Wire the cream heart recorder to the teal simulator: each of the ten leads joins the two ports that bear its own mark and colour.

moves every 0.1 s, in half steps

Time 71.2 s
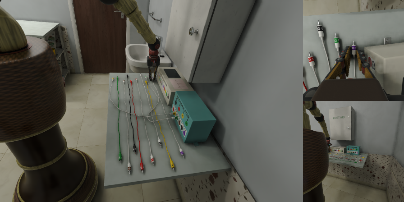C537 R517643520508599515599490513020e449506460

hold
R500500497502500499500
hold
hold
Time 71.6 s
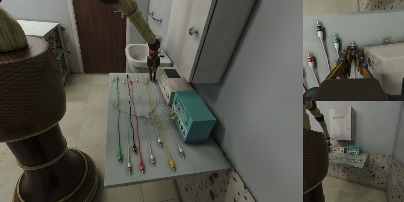C537 R517643521508599515599490513011e449506460

hold
hold
hold
hold
hold
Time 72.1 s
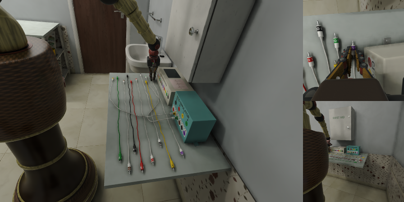C537 R517643521508598515599490513011e449506460

R486476489500502500500
R474454477500506500500
R466428455501526502500
R463422432501550504500
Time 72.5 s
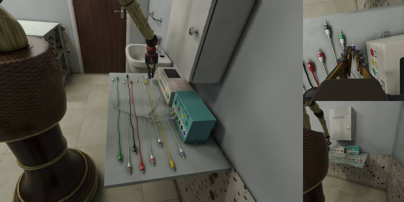C537 R512634515510598515599490501011e447494458

R472434415502574506500
R481456407502588509500
R495476406503596510500
R508484408504598507500
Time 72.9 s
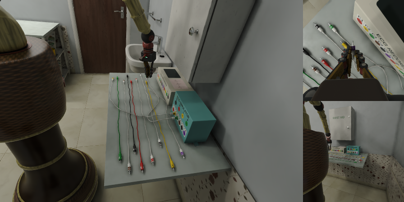C537 R509626497514598511583495444011e445478451

R519492410504598507500
R522498413502592506500
R525502426502582506500
R523510440501566504500
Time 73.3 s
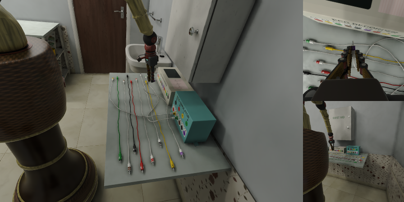C537 R514626482514599505536499407011e447475444

R525518461501546504500
R528526477501528502500
R528526493500514500500
R522524498
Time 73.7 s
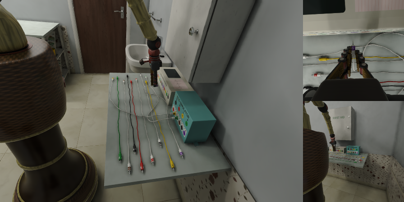C537 R519631478513599502519500402011e451481443

R513512500
R503502497
R497496497502500499500
hold
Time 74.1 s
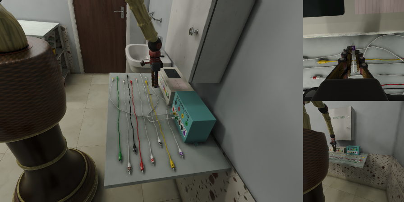C537 R520633478514599502519500402011e452483443

hold
hold
R500496497
R502492493
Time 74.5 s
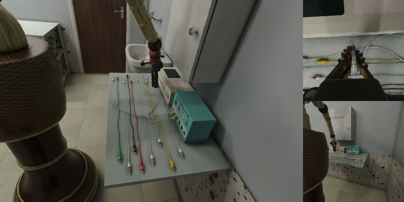C537 R521633478514599502519500402011e452483443

R502488490
R502486490
R506490495
R512494498
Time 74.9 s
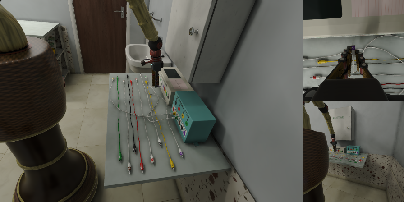C537 R522632477514599503519500402011e452482442

R513498500
R510498500
R508496501
R511494501
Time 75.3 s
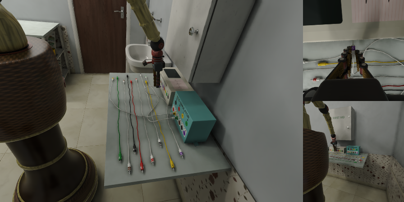C537 R524632477514599502519500402011e453484442

R510494500
R510494500
R508494501500500497500
R511494501
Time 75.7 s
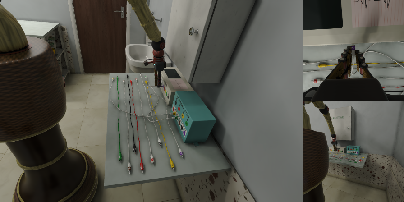C537 R526632478514599502519500402011e454485442

R513494503
R515492503
R514490504503500497500
R517488505
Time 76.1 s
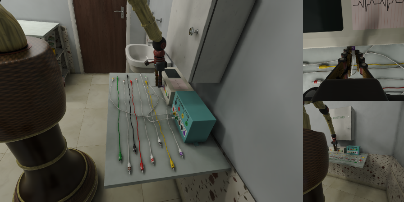C537 R527632478514599503518500402011e454486442

R518486506503500495500
R521484506
hold
hold
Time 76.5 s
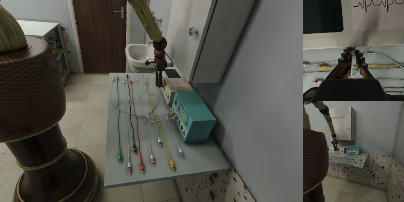C537 R527631478513599502518500402011e455486442

hold
R522484508504500492500
R525484508
R523484507504498492500
hold
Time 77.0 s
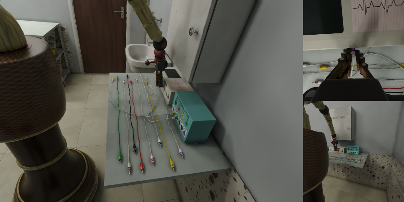C537 R528631478514599503518500402011e455486442

hold
R522484508504500492500
R523484507
hold
hold
